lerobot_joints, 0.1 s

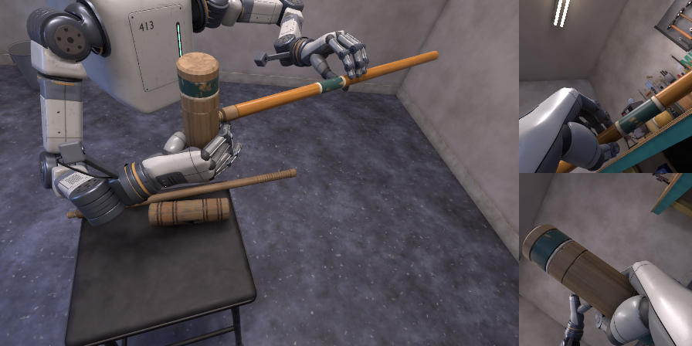R joints 9 24 9 110 121 -61 28, 397 -103 966, -27 92 27, 96 23 16, 3, tips 16 37 120, 20 63 123, 4 47 123, -13 55 121, -28 85 110. L joints 61 77 -70 135 -41 -44 111, 495 158 1000, 92 -26 -30, -27 13 -95, 16, tips 16 -30 125, 22 -62 125, 4 -61 125, -13 -61 122, -28 -59 109. Torso joints 403. Camera 671 -355 1245, -38 56 -73, 75 66 12
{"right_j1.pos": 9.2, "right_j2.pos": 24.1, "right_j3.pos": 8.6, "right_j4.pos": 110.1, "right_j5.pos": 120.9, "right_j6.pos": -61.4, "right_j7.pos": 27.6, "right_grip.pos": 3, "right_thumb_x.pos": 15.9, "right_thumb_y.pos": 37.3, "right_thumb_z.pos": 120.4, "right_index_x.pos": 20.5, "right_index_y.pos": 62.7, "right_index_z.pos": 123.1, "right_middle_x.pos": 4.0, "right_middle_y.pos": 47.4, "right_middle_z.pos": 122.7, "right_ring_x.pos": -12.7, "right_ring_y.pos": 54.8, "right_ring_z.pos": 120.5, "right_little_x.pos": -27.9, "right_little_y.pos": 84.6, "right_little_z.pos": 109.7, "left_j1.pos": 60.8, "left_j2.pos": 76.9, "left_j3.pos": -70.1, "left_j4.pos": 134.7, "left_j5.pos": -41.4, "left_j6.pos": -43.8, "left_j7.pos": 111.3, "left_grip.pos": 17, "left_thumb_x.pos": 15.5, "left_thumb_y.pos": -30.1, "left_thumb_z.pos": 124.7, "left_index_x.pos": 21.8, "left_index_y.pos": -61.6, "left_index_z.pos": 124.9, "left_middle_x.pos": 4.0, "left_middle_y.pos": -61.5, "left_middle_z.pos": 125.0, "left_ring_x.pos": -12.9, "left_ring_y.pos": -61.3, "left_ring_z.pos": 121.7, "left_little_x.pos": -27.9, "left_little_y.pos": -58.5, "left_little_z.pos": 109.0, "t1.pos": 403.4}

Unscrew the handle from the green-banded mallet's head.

{"right_j1.pos": 9.1, "right_j2.pos": 23.6, "right_j3.pos": 8.7, "right_j4.pos": 109.9, "right_j5.pos": 121.2, "right_j6.pos": -61.4, "right_j7.pos": 27.0, "right_grip.pos": 0, "right_thumb_x.pos": 15.5, "right_thumb_y.pos": 52.2, "right_thumb_z.pos": 115.2, "right_index_x.pos": 21.3, "right_index_y.pos": 59.0, "right_index_z.pos": 122.8, "right_middle_x.pos": 4.1, "right_middle_y.pos": 47.6, "right_middle_z.pos": 123.4, "right_ring_x.pos": -12.7, "right_ring_y.pos": 54.9, "right_ring_z.pos": 120.5, "right_little_x.pos": -26.6, "right_little_y.pos": 85.1, "right_little_z.pos": 109.5, "left_j1.pos": 69.5, "left_j2.pos": 78.4, "left_j3.pos": -69.9, "left_j4.pos": 136.4, "left_j5.pos": -14.8, "left_j6.pos": -39.9, "left_j7.pos": 94.6, "left_grip.pos": 2, "left_thumb_x.pos": 18.0, "left_thumb_y.pos": -60.7, "left_thumb_z.pos": 111.7, "left_index_x.pos": 20.7, "left_index_y.pos": -47.6, "left_index_z.pos": 119.9, "left_middle_x.pos": 4.1, "left_middle_y.pos": -51.3, "left_middle_z.pos": 120.7, "left_ring_x.pos": -12.5, "left_ring_y.pos": -57.1, "left_ring_z.pos": 120.5, "left_little_x.pos": -27.9, "left_little_y.pos": -58.5, "left_little_z.pos": 109.0, "t1.pos": 403.5}
